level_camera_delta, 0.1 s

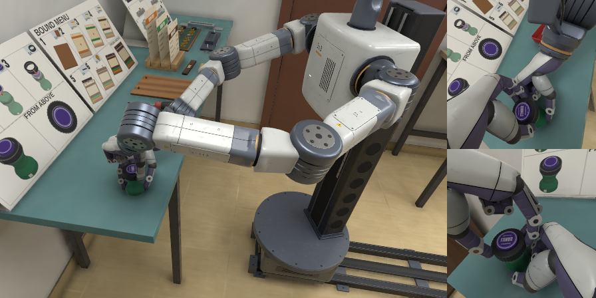R -187 584 557, 3 67 -74, -100 1 -2, 24, tips 12 20 124, 18 73 126, 6 45 63, -10 43 56, -22 42 51. L -184 526 552, -1 100 0, 63 1 -78, 45, tips 16 -16 124, 25 -75 125, 6 -76 125, -10 -43 56, -22 -42 51. Base. Camera 599, 4 63 78, 100 -7 0

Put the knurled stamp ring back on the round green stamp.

R499502500500500501485t501536488i502464486m500500500r500499500l501499500 L498504500499498499499t501501500i500499500m500499500r500501500l500500500
